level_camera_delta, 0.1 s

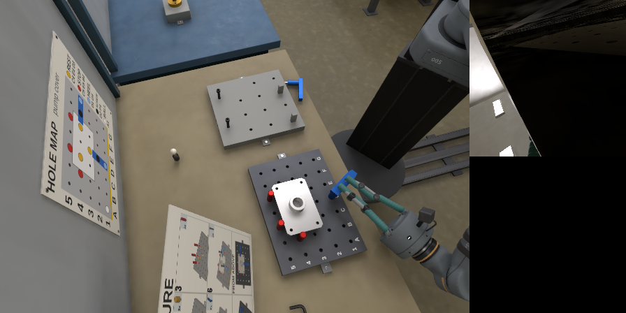R 256 671 269, -68 0 73, -63 50 -59, 19. Base. Camera 1606, -4 88 47, 100 4 0

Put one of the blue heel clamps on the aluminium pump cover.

R500506500500500500481 B500500500
